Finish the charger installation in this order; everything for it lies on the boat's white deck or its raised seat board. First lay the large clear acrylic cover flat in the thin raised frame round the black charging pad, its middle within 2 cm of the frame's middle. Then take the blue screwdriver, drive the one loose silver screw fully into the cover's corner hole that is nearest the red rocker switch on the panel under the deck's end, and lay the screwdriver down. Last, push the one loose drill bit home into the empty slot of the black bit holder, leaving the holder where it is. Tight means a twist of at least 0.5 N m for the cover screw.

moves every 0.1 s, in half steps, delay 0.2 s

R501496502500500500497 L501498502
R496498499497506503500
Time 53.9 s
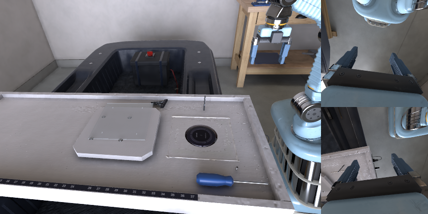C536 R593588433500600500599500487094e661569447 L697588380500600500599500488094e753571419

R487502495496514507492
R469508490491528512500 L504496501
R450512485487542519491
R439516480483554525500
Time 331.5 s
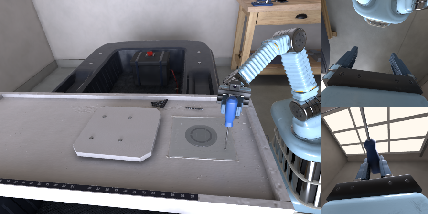C536 R540588362458482411590499457029e624579463 L698588380500600500599500488094e753571419

R497510505504546499500
R495510505505546497500
R495510505505546497500
R495510505502544499500
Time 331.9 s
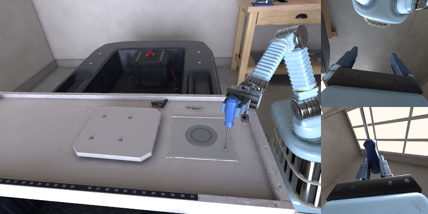C536 R540588362434482427574500433029e630577462 L698588380500600500599500488094e753571419

R497510505502546499500
R496510507502546499500
R496510507502546499500
R496510509502546499500
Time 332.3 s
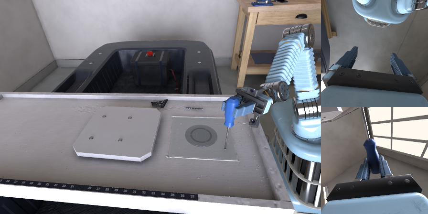C536 R539588363416483449552500415029e632575456 L698588380500600500599500488094e753571419

R496508507502546499500
R498508508502546500500
R500508508502546500500
R499508510502546500500
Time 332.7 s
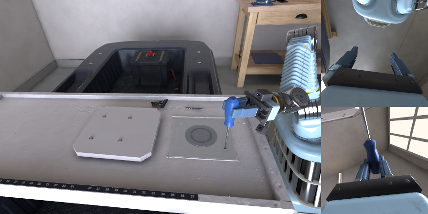C536 R539588364405483475525500403029e630575446 L698588380500600500599500488094e753571419

R500508508502546499500
R500508508502546499500
R502508509502546499500
R502508509502548500500
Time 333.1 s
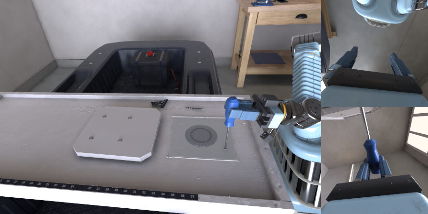C536 R539588365401483504496500400029e628577433 L698588380500600500599500488094e753571419

R504508509502548499500
R504508507502546499500
R504508507502546499500
R504508507502542499500
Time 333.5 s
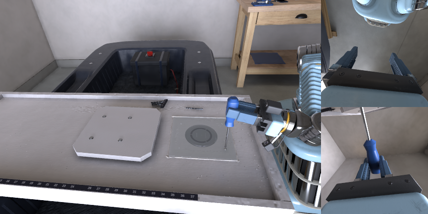C536 R539588366407483533467500406029e627582418 L698588380500600500599500488094e753571419

R504508507500536498500
R503508505500524498500
hold
hold
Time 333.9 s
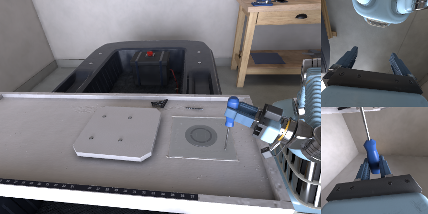C536 R539588366417483553447499415029e625589406 L698588380500600500599500488094e753571419

hold
R501506502501496496500
R501506502501486496500
R500504502500472498500
R500502500500464498500
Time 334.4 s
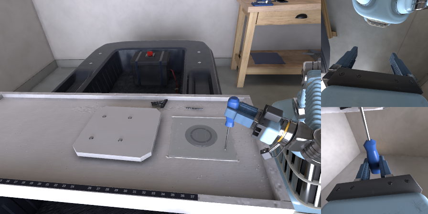C536 R540588366415483551449499414029e626587408 L698588380500600500599500488094e753571419

R500502498503458497500
R500502498503456497500
R500502498503456497500
R500502498503456497500
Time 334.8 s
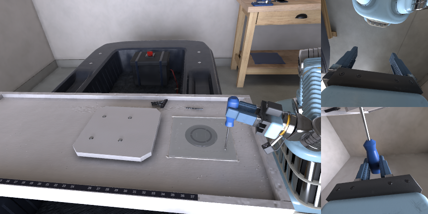C536 R539588366405482526474499404029e627580424 L698588380500600500599500488094e753571419

R501502496503456497500
R501502496502456499500
R503502497502454499500
R503502497503454497500
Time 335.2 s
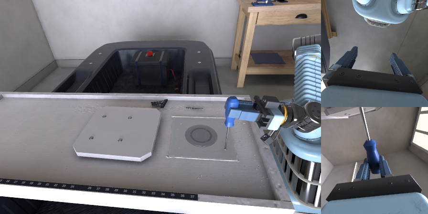C536 R539588365402482496504499400029e629576439 L698588380500600500599500488094e753571419

R503502497503454497500
R503502497505454497500
R505502497504454499500
R505500497504452499500
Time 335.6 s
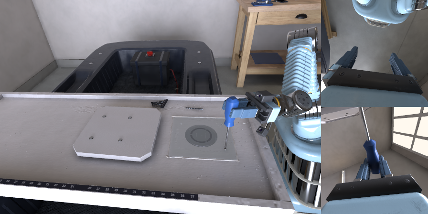C536 R539588364407482466534499406029e631575451 L698588380500600500599500488094e753571419

R505500497504452499500
R504500499502454499500e492510541
R506500500502456499500
R506498500504456501500
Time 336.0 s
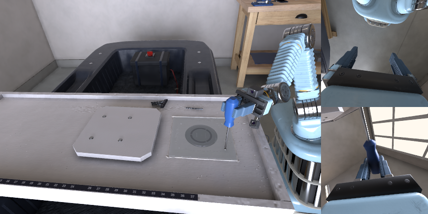C536 R539588362423483438563499422029e631576460 L698588380500600500599500488094e753571419

R506498500504454501500
R506498500502454500500
R506498500502456500500
R506498500502456500500
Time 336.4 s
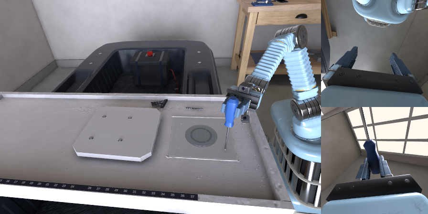C536 R540588362446483417584499446028e625580466 L698588380500600500599500488094e753571419

R506498500502456500500
R508496500502456500500e466510463
R508496500501456502500
R508496502501456502500
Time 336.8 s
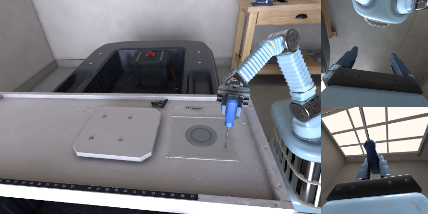C536 R541588361474483405596499474029e619582461 L698588380500600500599500488094e753571419

R506496501500462500500
R504496499500470500500
R504496499500482502500
hold
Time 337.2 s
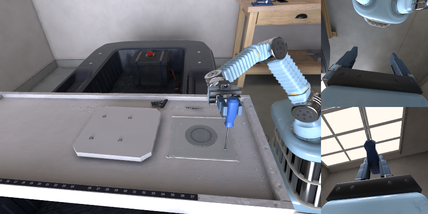C536 R542588361502483401600499502028e606592463 L698588380500600500599500488094e754571419

hold
hold
hold
Re504494491
Re509488480
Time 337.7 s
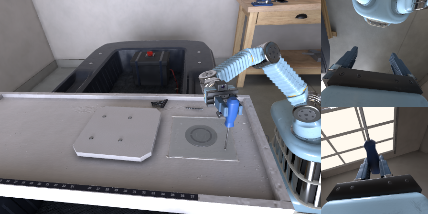C536 R542589361508483402600499508028e604594463 L698588380500600500599500488094e754571419

R502496500e512484476
Re509488480
hold
hold
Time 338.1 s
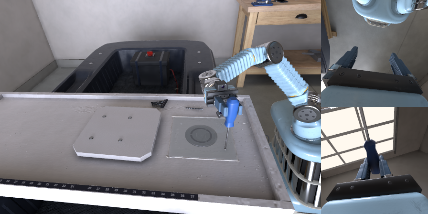C536 R542589361507483402600499508028e607591459 L698588380500600500599500488094e754571419

hold
hold
Re490510514
Re485518525
Re482524530
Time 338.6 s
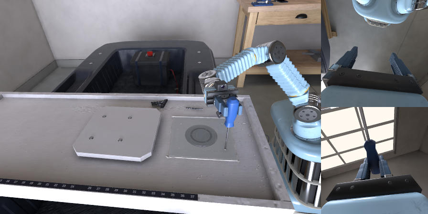C536 R542589361507483402600499508028e606591459 L698588380500600500599500488094e754571419

Re482524529
R499498504500508502500e495512530
R497502505500518502500e514494524
R496504507501530502500
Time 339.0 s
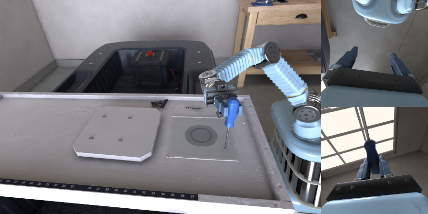C536 R542589361507483402600499507028e604594465 L698588380500600500599500488094e754571419

R494504509502538500500
R492504506504542501500
R492504506504544501500e550468515
R495504505504544501500
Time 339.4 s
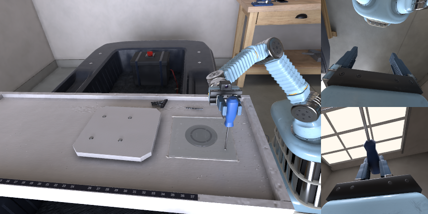C536 R541588362486482403599499486028e613588468 L698588380500600500599500488094e753571419

R497502505504544501500
R497502505504544501500
R497504503504544501500
R497504503504544499500
